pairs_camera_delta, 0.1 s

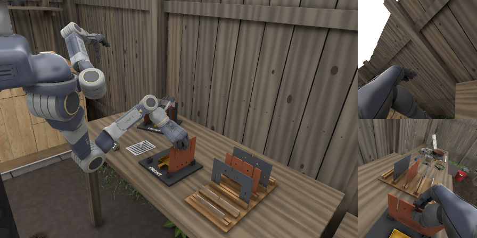R 18 117 1058, 23 75 62, 74 28 -61, 0, tips 17 40 124, 23 53 125, 6 52 124, -10 43 55, -22 41 51. L -396 -349 1276, 10 55 83, -26 82 -51, 96, tips 15 12 123, 21 -106 124, 4 -106 125, -13 -107 122, -28 -104 102. Base. Camera 695, 6 -90 -42

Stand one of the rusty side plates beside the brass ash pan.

R: position x=-1 y=+9 z=+5 thumb thumb_x=+1 thumb_y=+18 thumb_z=-7 index index_x=-2 index_y=-10 index_z=-4 middle middle_x=-1 middle_y=-9 middle_z=-4 ring ring_x=+0 ring_y=+0 ring_z=+0 little little_x=+1 little_y=+0 little_z=+0 | L: position x=+0 y=+0 z=+0 | base forward=+0 left=+0 turn_left=+0.0
